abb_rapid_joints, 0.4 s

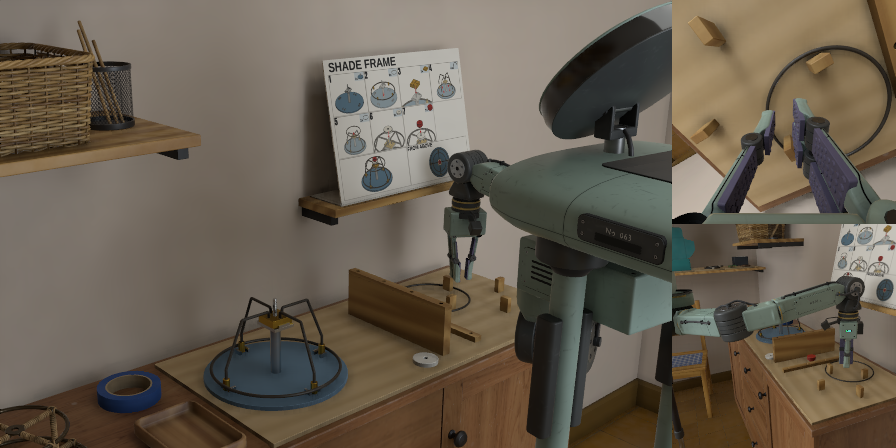R joints 63 97 -81 68 93 -101 30, 776 -301 77, 0 1 -100, 41 91 1, 18. Torso joints 588. Camera -608 977 761, 79 -53 -29, -56 -83 1
MoveAbsJ [62.9,96.7,-80.9,67.7,93.3,-100.6,29.6], vmax, fine, tool0;
g_MoveTo 18.0;
Set_torso [587.8];

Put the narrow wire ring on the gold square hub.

MoveAbsJ [61.2,95.9,-81.6,61.4,91.2,-100.1,23.2], vmax, fine, tool0;
